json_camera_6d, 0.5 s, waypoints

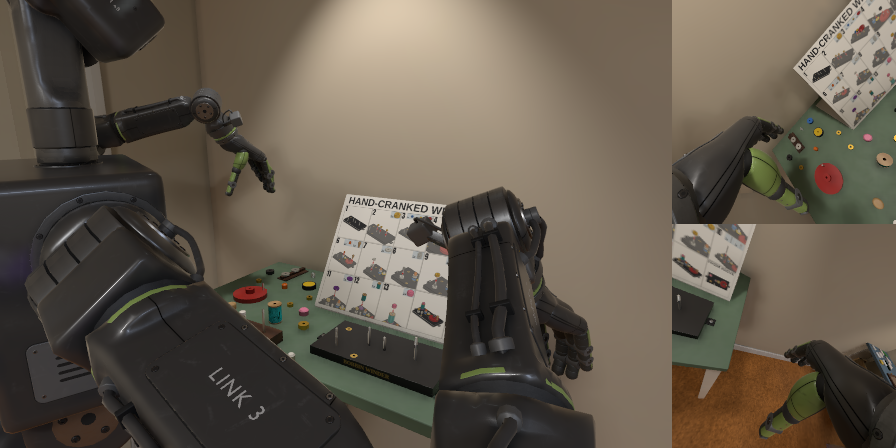R 215 178 499, 0 97 24, 84 -13 52, 96, tips 15 -12 123, 21 106 124, 4 106 125, -13 107 122, -28 104 102. L -211 -85 1059, -4 97 23, -75 12 -65, 96, tips 15 12 123, 21 -106 124, 4 -106 125, -13 -107 122, -28 -104 102. Base. Camera 1264, -1 -97 -24
{"right": {"position": [0.215, 0.178, 0.499], "rotation": [-0.538, -0.203, 0.818, 0.843, -0.132, 0.522], "gripper": 0.096, "thumb": [0.015, -0.012, 0.123], "index": [0.021, 0.106, 0.124], "middle": [0.004, 0.106, 0.125], "ring": [-0.013, 0.107, 0.122], "little": [-0.028, 0.104, 0.102]}, "left": {"position": [-0.211, -0.085, 1.059], "rotation": [0.661, 0.199, -0.724, -0.749, 0.119, -0.651], "gripper": 0.096, "thumb": [0.015, 0.012, 0.123], "index": [0.021, -0.106, 0.124], "middle": [0.004, -0.106, 0.125], "ring": [-0.013, -0.107, 0.122], "little": [-0.028, -0.104, 0.102]}, "base": [0.000, 0.000, 0.000]}

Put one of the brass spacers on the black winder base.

{"right": {"position": [0.216, 0.178, 0.499], "rotation": [-0.538, -0.203, 0.818, 0.843, -0.131, 0.522], "gripper": 0.096, "thumb": [0.015, -0.012, 0.123], "index": [0.021, 0.106, 0.124], "middle": [0.004, 0.106, 0.125], "ring": [-0.013, 0.107, 0.122], "little": [-0.028, 0.104, 0.102]}, "left": {"position": [-0.180, 0.026, 1.044], "rotation": [0.606, 0.203, -0.769, -0.796, 0.141, -0.589], "gripper": 0.096, "thumb": [0.015, 0.012, 0.123], "index": [0.021, -0.106, 0.124], "middle": [0.004, -0.106, 0.125], "ring": [-0.013, -0.107, 0.122], "little": [-0.028, -0.104, 0.102]}, "base": [0.000, 0.001, 0.000]}
